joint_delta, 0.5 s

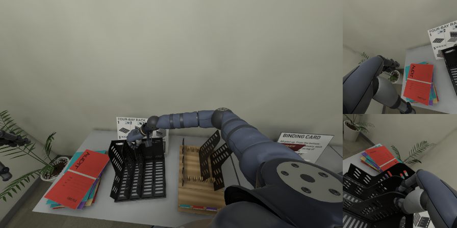R joints 64 31 -88 89 77 -34 -13, 538 0 1058, 5 12 -99, 39 91 13, 0, tips 14 40 124, 23 52 125, 5 52 125, -10 43 56, -22 42 51. L joints 48 64 -22 127 64 -98 43, 469 310 1328, 0 0 -100, -100 0 0, 96, tips 15 12 123, 21 -106 124, 4 -106 125, -12 -107 122, -28 -104 102. Torso joints 936. Base. Head -26 43. Camera 125 -36 1653, 66 -32 -68, -43 -90 0

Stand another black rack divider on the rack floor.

R487495498486499511488500t507536480i495479489m500484491r500499500l500500500 L500500500500500500500500 B500500500
